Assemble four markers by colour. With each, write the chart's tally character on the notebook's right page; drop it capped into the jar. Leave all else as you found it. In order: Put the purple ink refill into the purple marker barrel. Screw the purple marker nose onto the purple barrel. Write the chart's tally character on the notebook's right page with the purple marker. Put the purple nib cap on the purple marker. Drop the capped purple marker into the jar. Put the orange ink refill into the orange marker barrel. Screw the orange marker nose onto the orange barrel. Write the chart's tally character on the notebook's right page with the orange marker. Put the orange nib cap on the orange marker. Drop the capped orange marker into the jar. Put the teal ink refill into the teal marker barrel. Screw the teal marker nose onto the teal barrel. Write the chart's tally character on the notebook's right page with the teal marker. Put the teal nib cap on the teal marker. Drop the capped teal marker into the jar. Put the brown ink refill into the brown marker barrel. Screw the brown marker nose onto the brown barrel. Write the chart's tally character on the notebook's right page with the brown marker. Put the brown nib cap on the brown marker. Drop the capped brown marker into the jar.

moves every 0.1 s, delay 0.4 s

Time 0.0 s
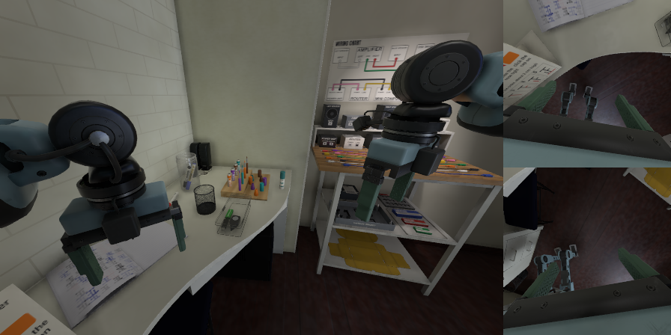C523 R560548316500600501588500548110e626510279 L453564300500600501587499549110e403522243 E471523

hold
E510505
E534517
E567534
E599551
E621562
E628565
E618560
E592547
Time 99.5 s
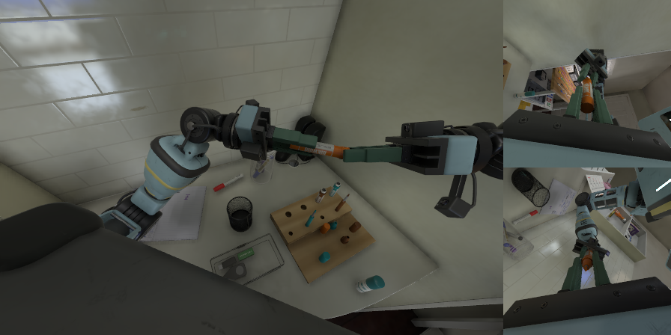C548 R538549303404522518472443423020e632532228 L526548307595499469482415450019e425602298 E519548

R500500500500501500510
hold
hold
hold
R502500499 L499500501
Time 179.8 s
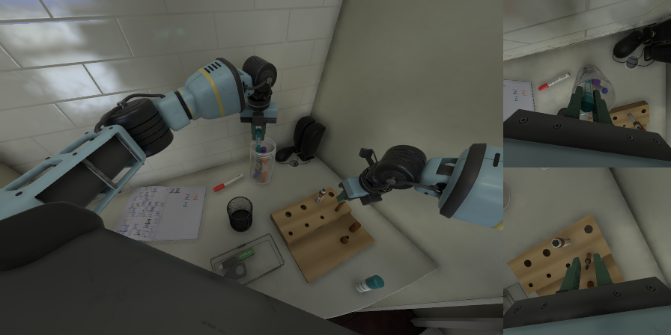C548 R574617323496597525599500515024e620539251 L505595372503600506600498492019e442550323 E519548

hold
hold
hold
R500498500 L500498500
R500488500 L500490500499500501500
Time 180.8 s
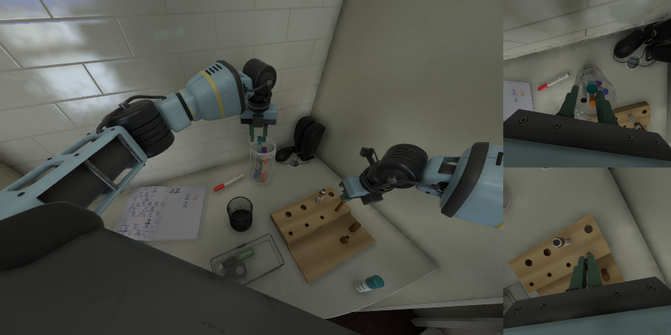C548 R574613323496597526599500515004e620536250 L505594372502600504600498492032e444549323 E519548

R470479521e477489523 L480495472500482500500e462502502
R475490517 L475496463500481501500e455497500
R486496510 L474491458500481500500e453489497
R496504502 L474494456499481500500e457492495
R501504500 L474493457499481500500e460495493
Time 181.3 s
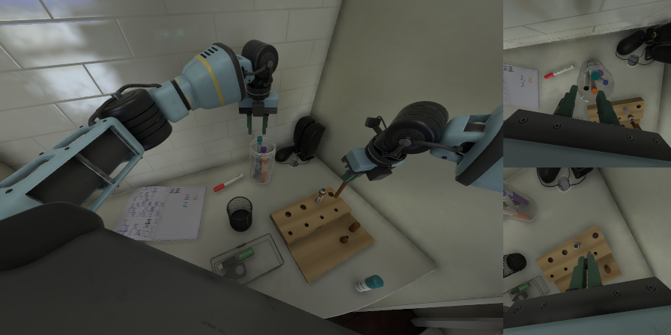C548 R567594328496597526599500515004e615528254 L502585367500600500600500505036e441546323 E519548

L474493458499481500500e464490492
L474493458499481500500e465488490
L474493459499481500500
L479494466499481500500
L485496476499483500500
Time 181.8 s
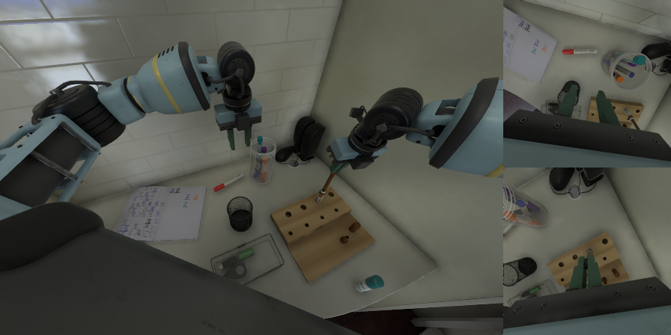C548 R560592333496597525599500515004e610527259 L488582345500600501592500539036e417543322 E519548

L493498488499489501500
hold
L500500500500500500500
hold
hold
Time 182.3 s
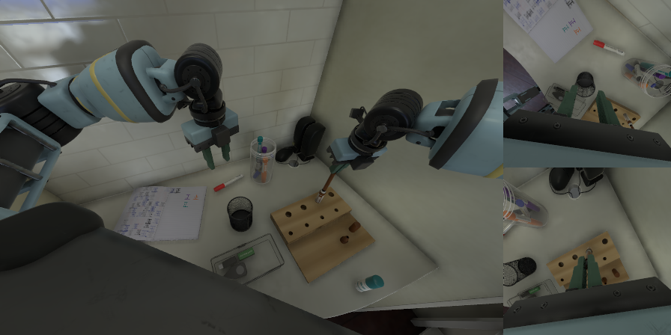C548 R560592333496597526599500515004e610527259 L477579326500600500573500568036e402540317 E519548

hold
R500502500
R499504500
R499504500
R500504500
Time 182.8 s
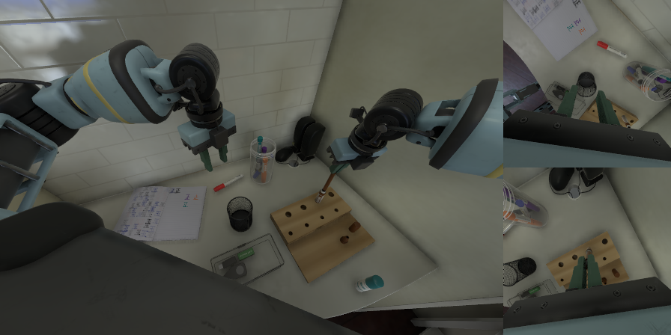C548 R560592333496597526599500515004e610527259 L476579325500600500571500571036e401540316 E519548

R500504500
R500504500
hold
hold
hold
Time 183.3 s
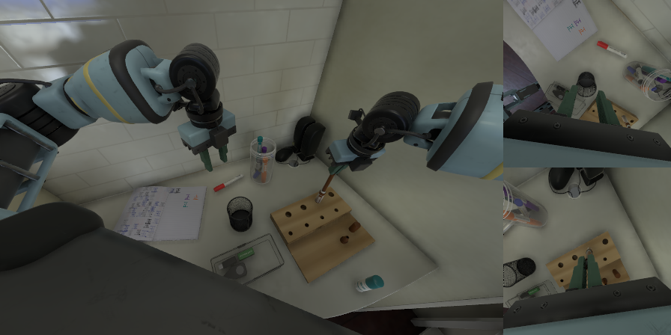C548 R560594333496597526599500515004e610528260 L476579326500600500571500571036e401540316 E519548

R500512500
R500525500
R500535500
R500537500
R500533500
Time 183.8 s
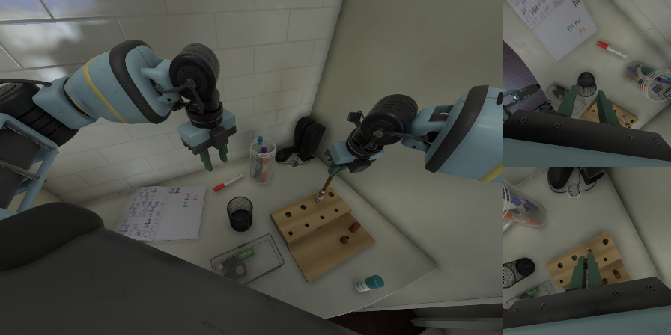C548 R560595333496597526599500515004e610528260 L476579326500600500571500571036e401540316 E519548

R499523500
R499513500
R500506500500500500520
hold
hold
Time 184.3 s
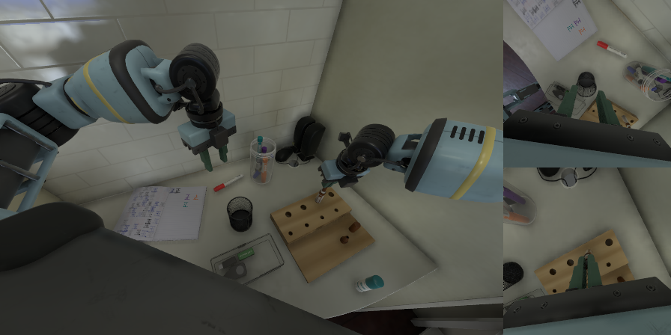C548 R560613333496597525599500515004e609538262 L476579325500600500571500571036e401540316 E519548

hold
R500498500 L500500500500496500500
R500486500 L500500500500477500500
R502475497500501500505 L500500500500457500500
R506481486500506500500 L500500500500448500500e498495499
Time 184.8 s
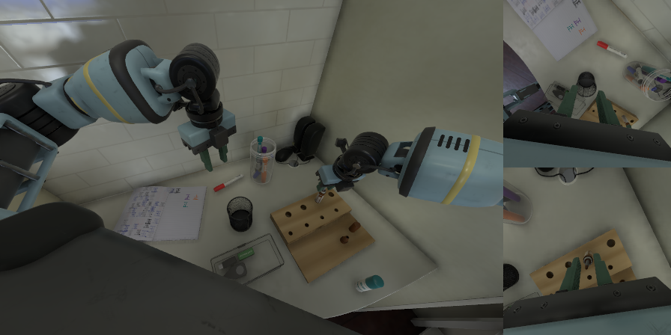C548 R560616333496597525599500515024e609539262 L476579326500600500571500571036e401540316 E519548

R510495474500511500500 L500500499500446500500
R515510463500515500500e518495481 L500500499500446501500
R518520457500518500500e520500478 L501500500500445501500
R518524455500519500500e521508477 L501500500501446500500
R518525455499519500500e520512477 L500500500501446500500
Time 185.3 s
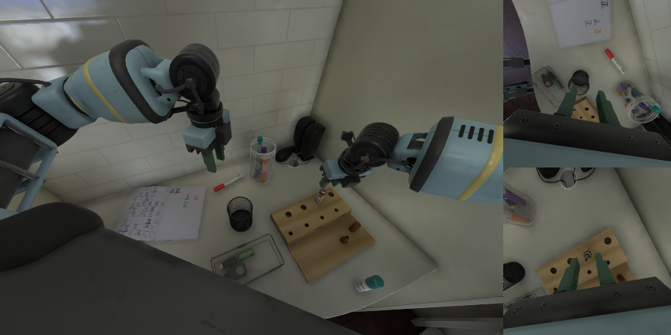C548 R561608330497597526599500512029e611535260 L476579326500600500525500597036e401539316 E519548

R516525460499518500500 L499500500500446500500e499496499
R513523468500516500500 L500499500500446500500
R507521481500512500500 L500500500500445501500
R503517493500507500500 L500501500500446501500
R500509499500503500500 L500500501501446500500e499494499
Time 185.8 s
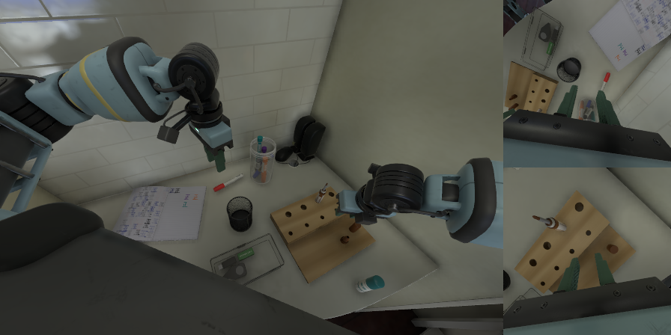C548 R570618307505597525598500479029e622536247 L476578325500600500430500571036e401537316 E519548

R500503500 L500500501501446500500
L500500500500446500500
L500500499500450500500
L500500500500468501500
hold
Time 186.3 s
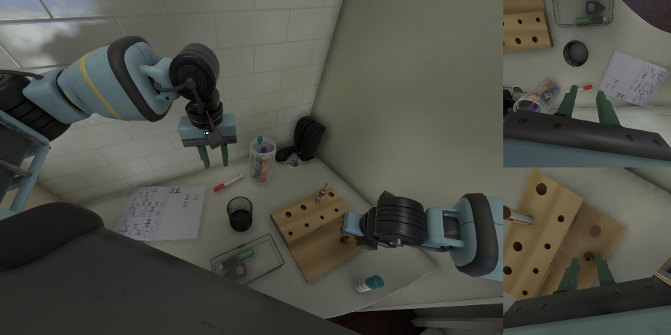C548 R574628298510597524592500461029e625542244 L476579325500600500403500477036e400536316 E519548

L500500500500498500500
hold
hold
R500512500
R500523500
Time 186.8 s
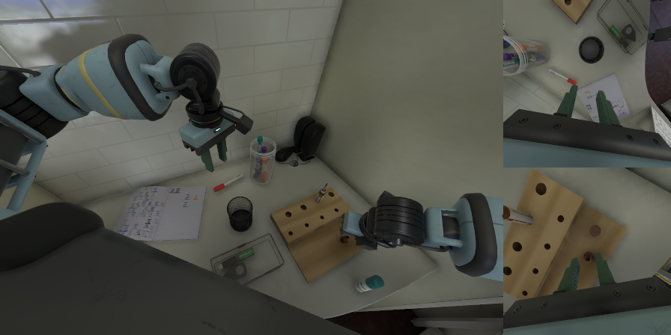C548 R574628299510597524592500461029e625542244 L476579325500600500440500420036e401535316 E519548

R500526499
R500521500
R500513500
R500505500
hold
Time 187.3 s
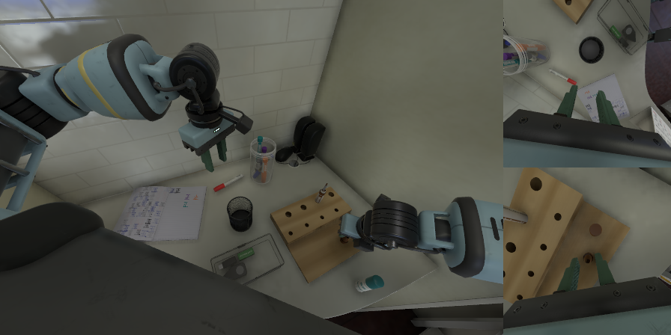C548 R574633299510597524592500461029e624545245 L476579325500600500440500420036e401535316 E519548

hold
R500500500500501500470
hold
hold
hold
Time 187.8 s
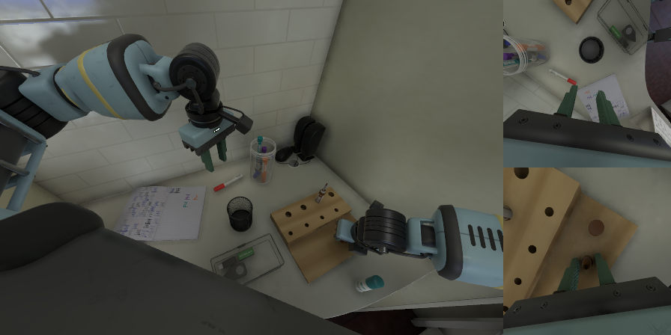C548 R574639299510597524592500461029e623549246 L476579325500600500440500420036e401535316 E519548

R500498500 L500500500500497500500
R500489500 L500500500500478500500e498496499
R500479501500499500500 L500500500500462500500
R497472507499495500500 L500500500500472500500
R494469515499491500500 L500500500500490500500
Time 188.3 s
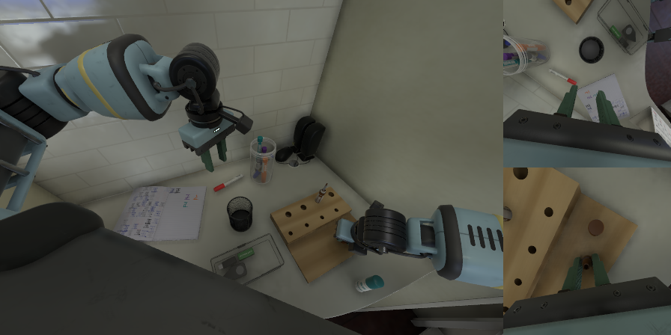C548 R574639298510597524592500460020e623549246 L476579325500600500441500420036e401535316 E519548

R491471523500487500500 L500500500500498500500
R489475528500484500500e490483513
R488477530500483500500e488484515
R487477530500483500500
R488478529500483500500
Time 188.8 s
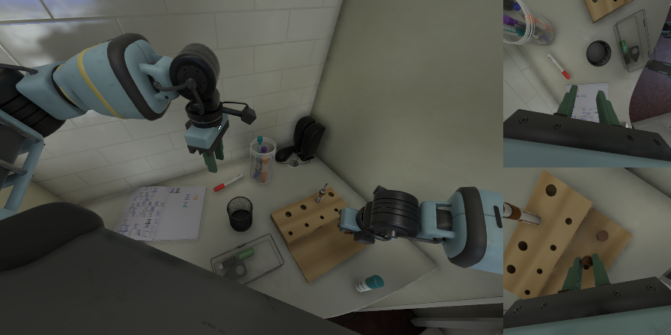C548 R572626303508597524595500469020e623543246 L476579326500600500476500403036e400534316 E519548

R488477529501482500500
R488477529501482500500
R488478529500483500500
R490483525500486500500
R492488520501488500500
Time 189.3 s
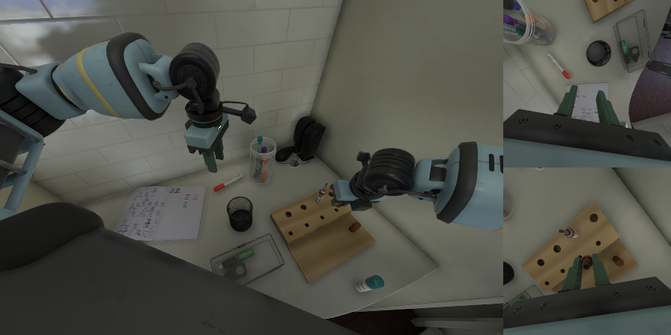C548 R565612321499597526600500505020e616534254 L476579325500600500476500403036e400533315 E519548

R496496511500493500500
R499502504
R500504500
hold
hold
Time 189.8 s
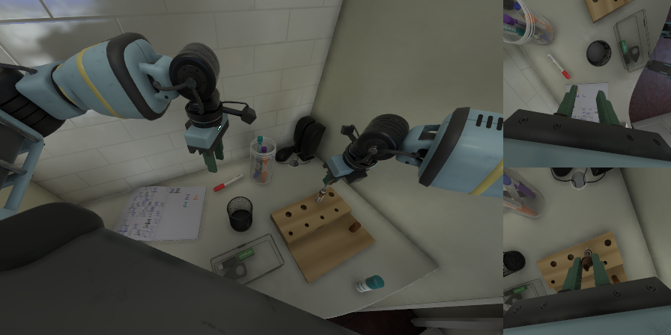C548 R560604332493597525596500528020e611533259 L476579325500600500476500403036e401533315 E519548

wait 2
R500510500
R499520499
R499523499
R500519500e498505502
R500514500e498503502
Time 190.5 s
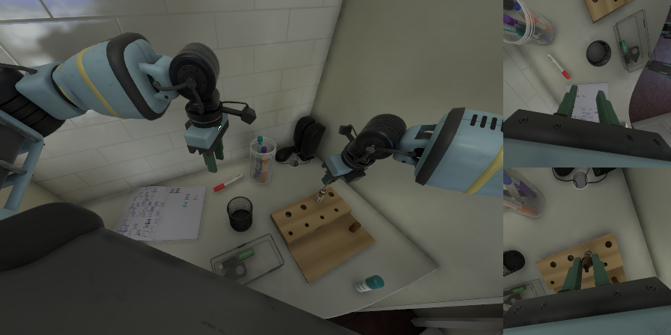C548 R560605332493597525596500528020e610533260 L476579325500600500476500403036e400533315 E519548

R500508501
R500505500
R500503500
R500504500
R500503500
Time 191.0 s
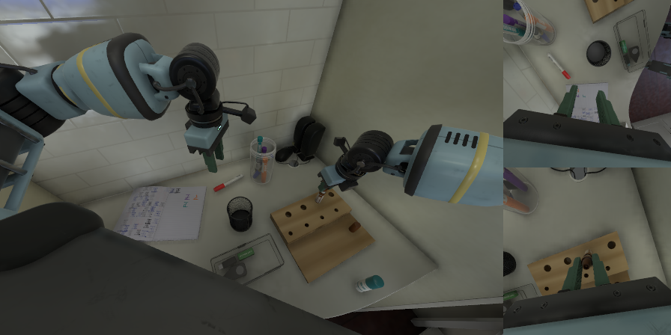C548 R560615332493597525596500528020e609538262 L476579325500600500476500403036e400534316 E519548

hold
hold
R500502500500508500500
R500502500500516500500
R500502500500518500500
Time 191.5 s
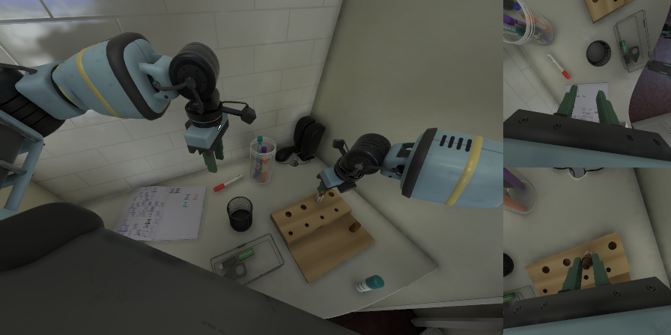C548 R560616332493597525596500528020e609539262 L476579325500600500476500403036e400533316 E519548

R500500500500517500500
R501490500500511500500
R500478500
R499463499500501501500 L503497498498499497500
R498457498500501503500 L506495497495497494500
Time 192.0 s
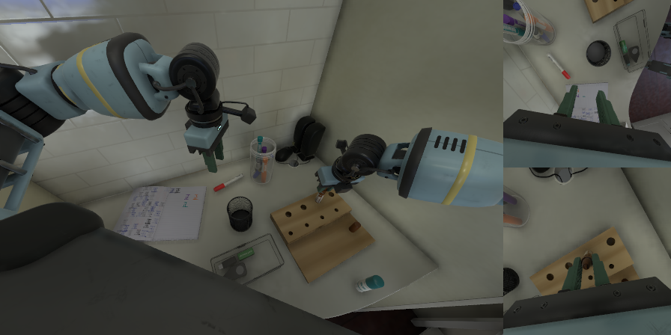C548 R560616332498597526600500507020e608538263 L476579325500600500476500403036e401534316 E519548

R496461496500502507500 L510493496492495491500
R493471492501502512500e514491485 L513491494489494488500
R492478490502503516500 L514490493488493487500
R490480489502504518500 L514489494488493487500
R490481489501504518500 L514489494488493487500
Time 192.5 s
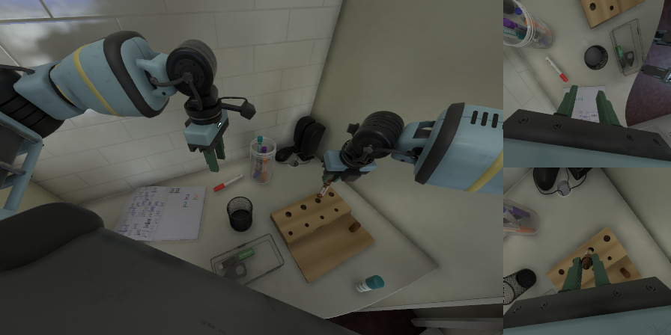C548 R559600332497596526600503500020e609531261 L478577324506600495478497402036e400534315 E519548

R490482489501504518500 L514489494488493487500
R490482489502504518500 L514488495488493486500
R490482489502504518500 L514488494488493486500e493506496
R490480489502504518500 L514488494489493487500e493505496
R490480489502504519500 L514488495489493487500
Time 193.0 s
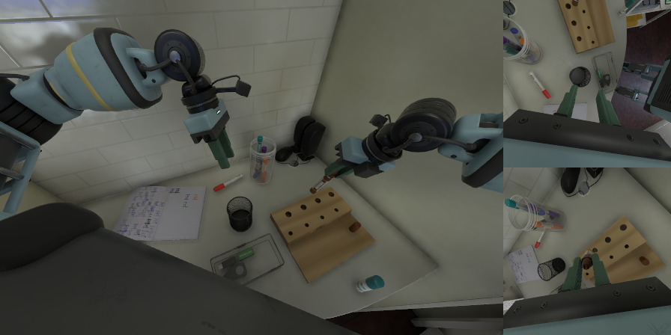C548 R554588326470590530594533494020e618530251 L485571321531592476488479403036e396537314 E519548

R490481489502504519500 L514488495488494487500
R491480489502504518500 L514487495488494487500
R491480489502504518500e511508479 L513487496488493487500
R491480489502504518500 L513487496488493486500
R491480489502504518500 L513487495488493486500
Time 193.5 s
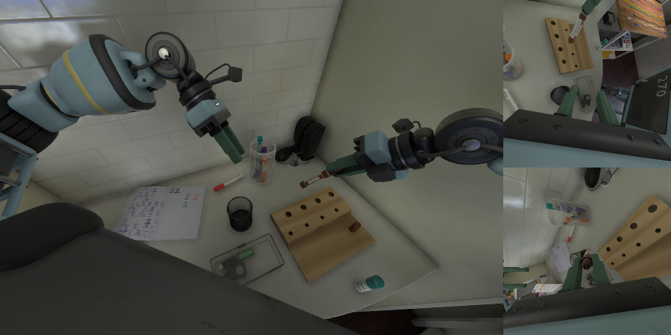C548 R549578320444574537577563489020e627536240 L493565318556574464493460408036e393541312 E519548

R492480489501504519500 L513487496489493487500
R492479489502504519500 L513486496489493487500
R492479489502504518500 L513486496488494487500
R493479489502504518500 L513487497488494487500
R493479490502504518500 L513488497488493486500
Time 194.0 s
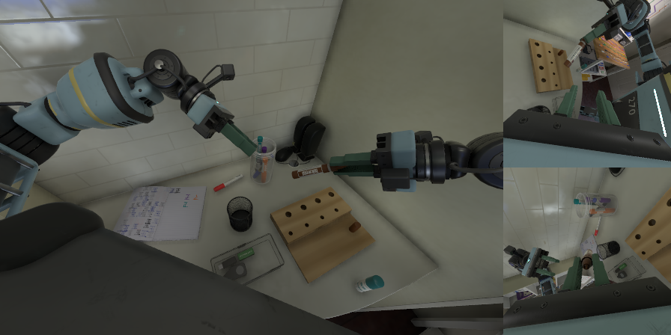C548 R544566313425547546547587487020e633543228 L501557316579546458491441419036e389549309 E519548

R493479490502504519500 L513491496488493486500
R494479489502504518500 L513493497489493487500
R495483491502503514500 L511495497491495490500
R496488494502502510500 L508497498493496493500
R498494497501501506500 L504499499496498496500
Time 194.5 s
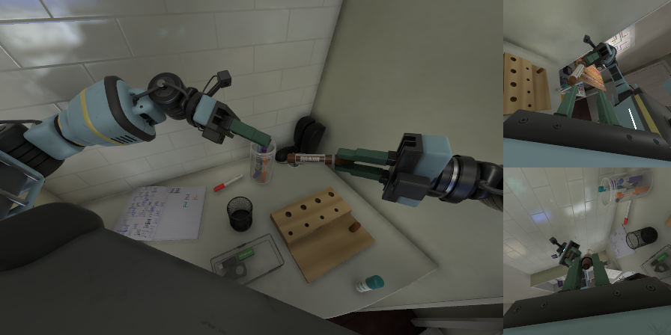C548 R540555308417521552517598488020e635548221 L508551314591518462485429431036e388555308 E519548

L501500500
hold
hold
hold
L510500496500499499500e504498504
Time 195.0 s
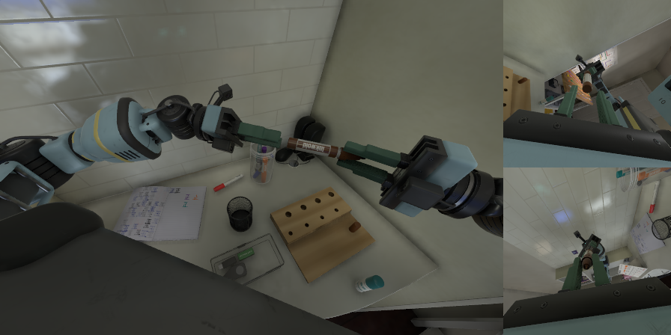C548 R538549304417503556497599490020e635554216 L512549313594501467479423440036e388562306 E519548

L519500492e511494509
L522499491e514492511
R500500500 L521499493e514490511
L519500494e514490511
L516500495e512491509
L510500497e507495505
